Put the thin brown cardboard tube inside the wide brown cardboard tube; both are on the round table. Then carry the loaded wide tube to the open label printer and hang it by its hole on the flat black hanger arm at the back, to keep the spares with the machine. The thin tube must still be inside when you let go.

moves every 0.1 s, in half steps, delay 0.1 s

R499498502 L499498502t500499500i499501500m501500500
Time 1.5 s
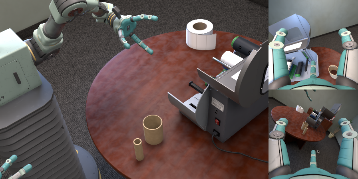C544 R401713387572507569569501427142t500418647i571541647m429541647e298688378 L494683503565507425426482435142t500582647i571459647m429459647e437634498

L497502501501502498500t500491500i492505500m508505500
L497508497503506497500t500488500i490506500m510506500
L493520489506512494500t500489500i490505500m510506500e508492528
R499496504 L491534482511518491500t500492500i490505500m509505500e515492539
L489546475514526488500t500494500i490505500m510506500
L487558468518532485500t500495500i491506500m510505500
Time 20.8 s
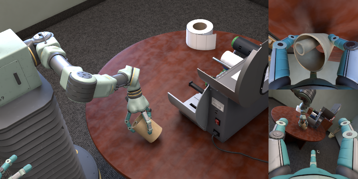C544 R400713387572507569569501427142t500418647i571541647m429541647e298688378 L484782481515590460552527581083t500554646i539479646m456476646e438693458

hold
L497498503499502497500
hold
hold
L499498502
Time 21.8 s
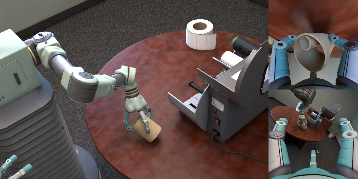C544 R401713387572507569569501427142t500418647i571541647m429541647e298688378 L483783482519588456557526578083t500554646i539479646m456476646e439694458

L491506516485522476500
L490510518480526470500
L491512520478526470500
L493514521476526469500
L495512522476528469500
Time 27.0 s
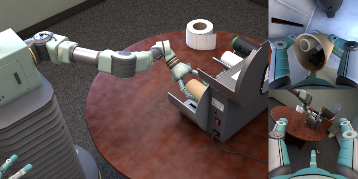C544 R401713387572507569569501427142t500418647i571541647m429541647e298688378 L545765508554558439583452528083t500554646i539479646m457476646e472704495

L505510491
L501510498
L497506501
L497502501
hold
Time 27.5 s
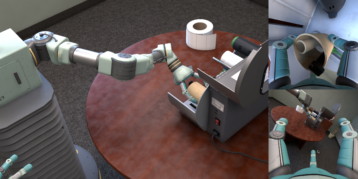C544 R401713387572507569569501427142t500418647i571541647m429541647e298688378 L546767507554557439583452528083t500554646i539479646m457476646e471706495

hold
hold
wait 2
L496496501
hold
hold
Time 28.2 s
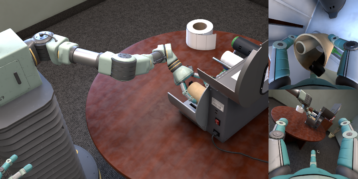C544 R401713387572507569569501427142t500418647i571541647m429541647e298688378 L546767507554557439583452528083t500554646i539479646m457476646e471706495

hold
Lt499492500i499500500m508509499
Lt500497500i499500500m503503500
Lt500501500i501500500m499500500
Lt500502500i502499500m498499500
Lt500503500i504498500m497499500
Lt500504500i504497500m496499500
Lt500504500i509494500m495498500
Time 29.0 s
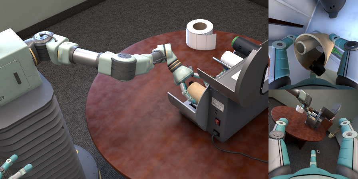C544 R401713387572507569569501427142t500418647i571541647m429541647e298688378 L546767507554557439583452528089t500557647i542477646m454474646e471706494

Lt500501500i507495500m497498500
Lt500498500
Li502498500m500499500
Lt500501500i504497500m497498500
L494496504t500506500i506496500m494496500
L490494511
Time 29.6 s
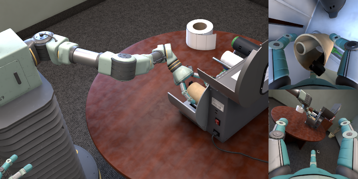C544 R401713387572507569569501427142t500418647i571541647m429541647e298688378 L546767507554557439583452528101t500559647i551471647m449471647e471706494

L480490521
L473488531
L465484543i501499500
L457480553t500502500i502499500m498499500
L450472563t500507500i506496500m494496500
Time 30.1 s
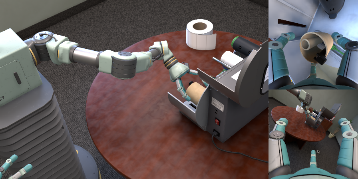C544 R401713387572507569569501427142t500418647i571541647m429541647e298688378 L541766512554557439583452528112t500564647i555468647m445468647e472705496

L441466569e514456534
L435458576e516438547
L434452579e517430558
L437452576
L445456566
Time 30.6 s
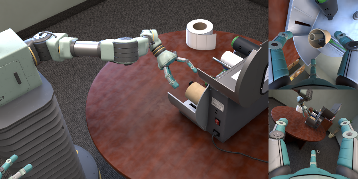C544 R401713387572507569569501427142t500418647i571541647m429541647e298688378 L529758527555557439583452528125t500570647i560465647m439465647e475694504

L457468547
L470478532
hold
L493492508
hold
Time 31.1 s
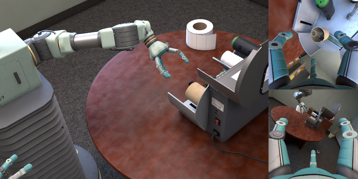C544 R401713387572507569569501427142t500418647i571541647m429541647e298688378 L522753536554557439583452528125t500571647i561465647m439465647e476684513

hold
hold
hold
hold
hold
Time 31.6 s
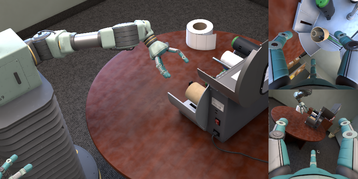C544 R401713387572507569569501427142t500418647i571541647m429541647e298688378 L522753536554557439583452528125t500571647i561465647m439465647e476684514

hold
hold
hold
hold
hold
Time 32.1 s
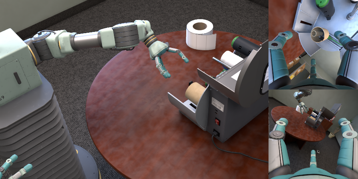C544 R401713387572507569569501427142t500418647i571541647m429541647e298688378 L522753536554557439583452528125t500571647i561465647m439465647e476684514

done
